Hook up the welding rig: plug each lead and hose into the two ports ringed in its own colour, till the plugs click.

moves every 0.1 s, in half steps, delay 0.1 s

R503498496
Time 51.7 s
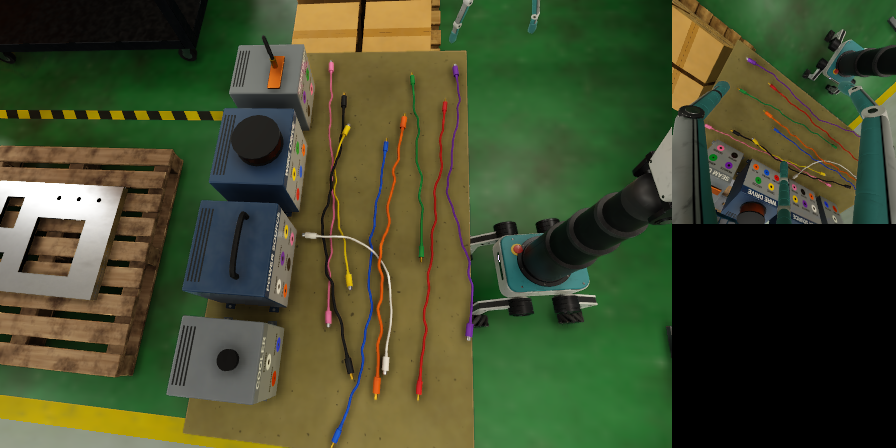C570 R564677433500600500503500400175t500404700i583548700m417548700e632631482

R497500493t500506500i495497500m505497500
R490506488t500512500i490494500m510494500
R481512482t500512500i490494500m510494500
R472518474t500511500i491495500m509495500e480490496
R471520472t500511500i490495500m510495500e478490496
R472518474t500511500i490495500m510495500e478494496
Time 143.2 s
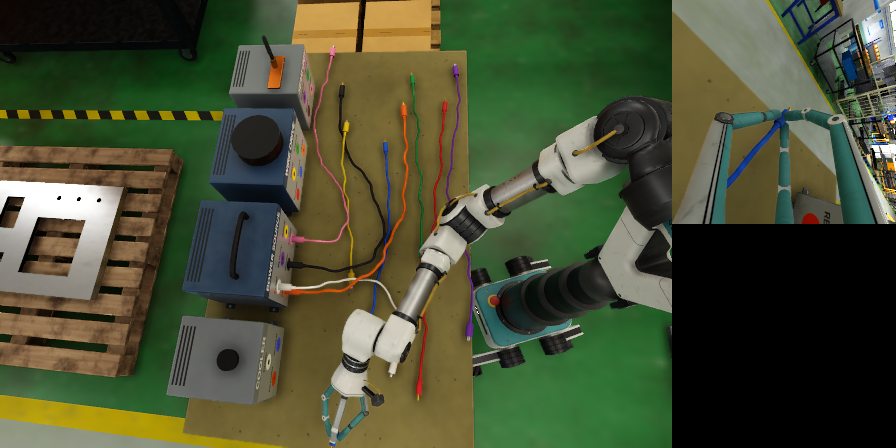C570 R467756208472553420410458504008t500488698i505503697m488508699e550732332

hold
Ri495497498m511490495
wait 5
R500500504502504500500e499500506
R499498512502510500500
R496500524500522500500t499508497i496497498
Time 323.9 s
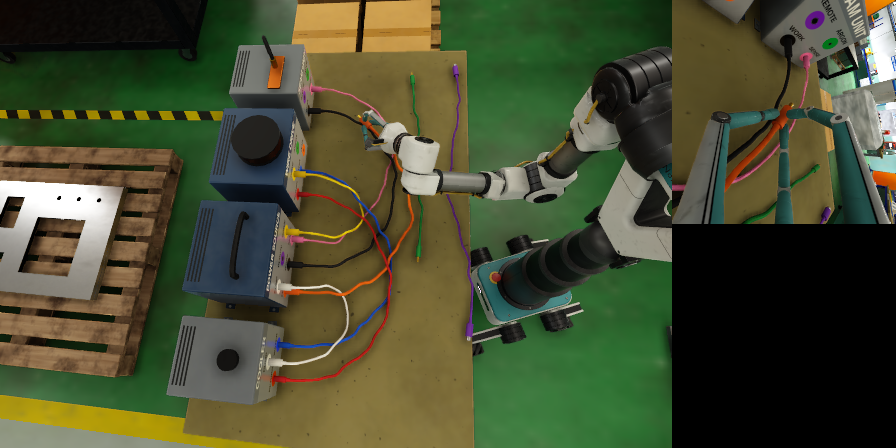C570 R489756420450555567549455574014t500485698i510505698m487508698e609751365

R442496466500450498500e508498561
R442498468502450498500e503496568
R442496468502450498500e499492574
R442498468502450498500t499510497e495490575
R442498466500450498500t499510497e492486579
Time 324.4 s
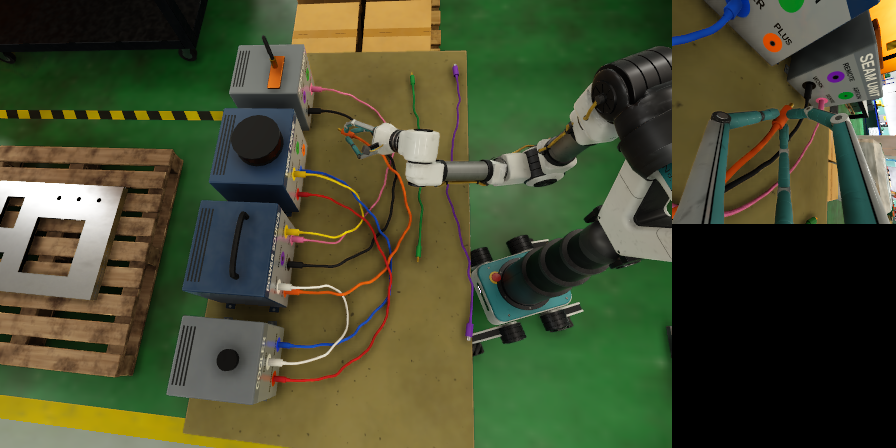C570 R476756412431555546520453586014t500485698i510505698m487508698e609751378

R442504468500452498500t499510497e488482582
R443508470500456498500t499511496i499499500
R441516476502460498500t499512495i498498499m513486493
R442518482502470500500t499514495i496497498m515485492
R443518490500480500500t499514495i495496498m516485492
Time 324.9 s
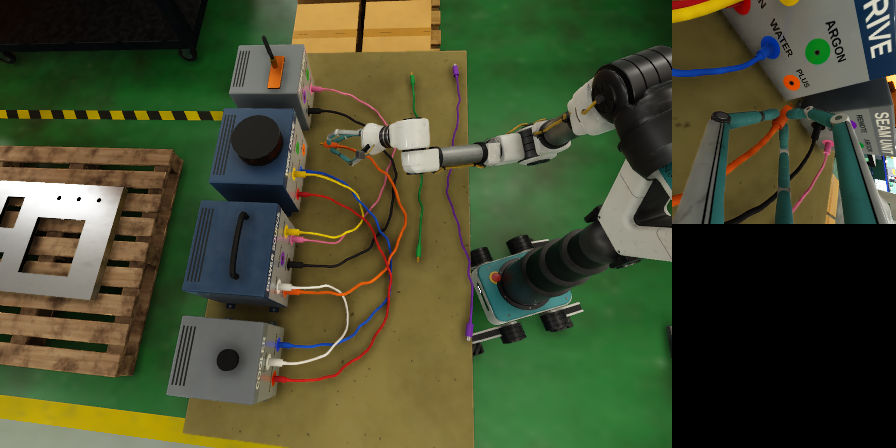C570 R463759406421556525493452588014t500486698i509505697m487507698e606747391

R451512497t499511496i499498500m514486493
R464506500t499508498i501500501m511488495
R478502500500498500500t499508498
Rt499510497
Rt499511496i500499500m511489495
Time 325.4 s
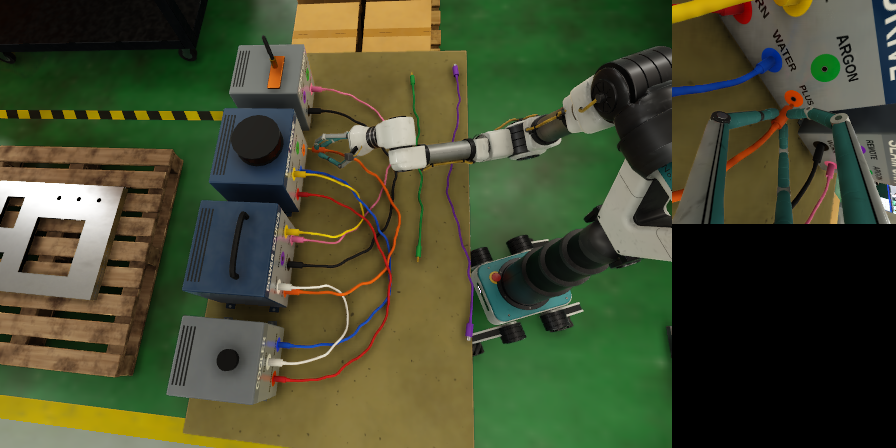C570 R455761405420556521489452587015t500485698i510505698m487507698e600746393

hold
hold
R498496498500498500500
R494498497498498500500
R489498495498496500500e487494515
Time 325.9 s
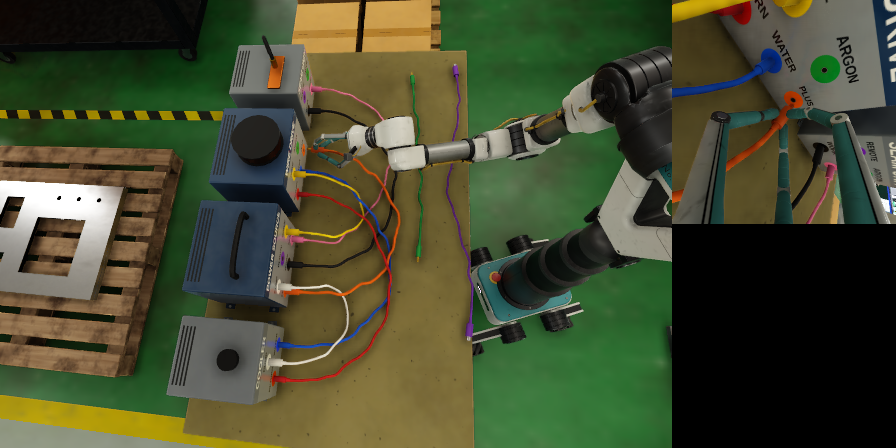C570 R454761405420557520489453587015t500485698i510505698m487507698e599746393

R487496495e487494515
R486496497498496500500
R488496499498496500500
R488498505494492501500
R491496507492488501500
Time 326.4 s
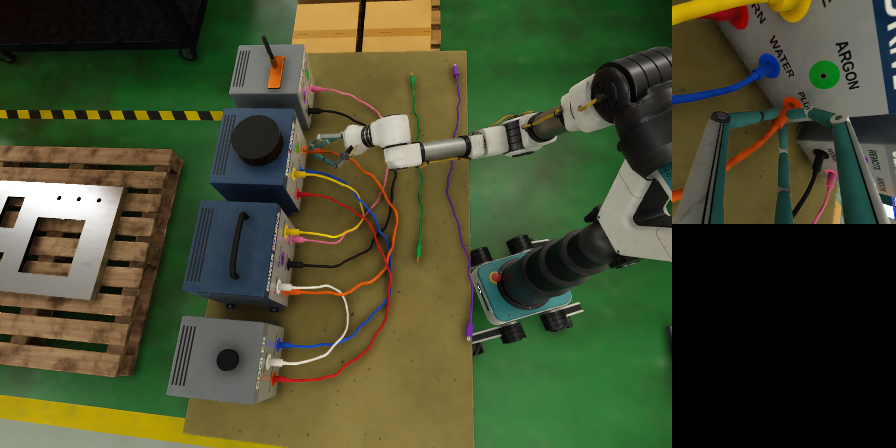C570 R451761405419557516486455588014t500485698i510505698m486507698e597745396

R491496509492488501500
R489494507t499511497i500498500
R486494503t499513496i498497499m514488494
R488496501498498502500t499514495i496496498m516487493
R492496499t499515495
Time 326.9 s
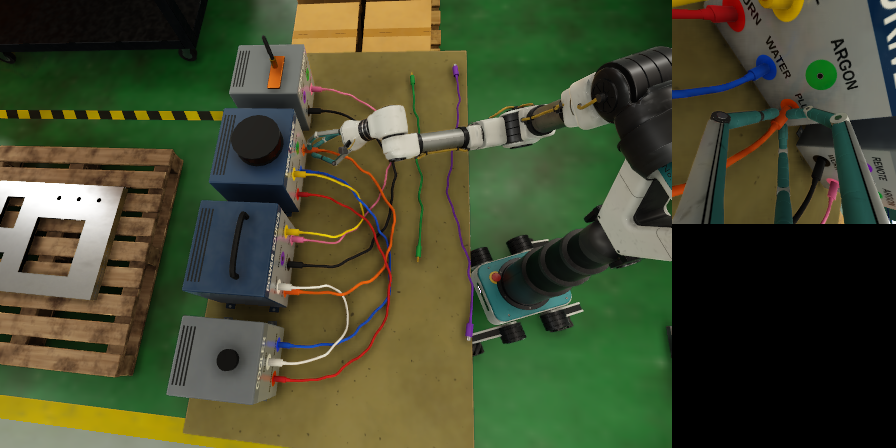C570 R449761405419557511482458589014t500485698i509504697m486506698e596743400

Rt499514495m517487492
Rt499514495i497497499
hold
Rt499514495i498497500m516488493
hold
Rt499522492i489492496m525483488
R500496500t499524490i486490494m527482486
